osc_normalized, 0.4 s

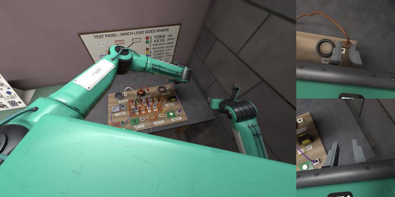R 499 -304 238, 70 0 -71, 10 -99 10, 30. L 702 -61 154, 58 25 -78, 39 -92 0, 17. Base. Camera 123 11 738, 52 11 -85, 20 -98 0

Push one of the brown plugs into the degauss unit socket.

[-0.002, 0.002, 0.001, 0.000, 0.000, 0.000, 0.46, 0.001, -0.006, -0.301, 0.000, 0.000, 0.000, 1.00, 0.000, 0.000, 0.000]
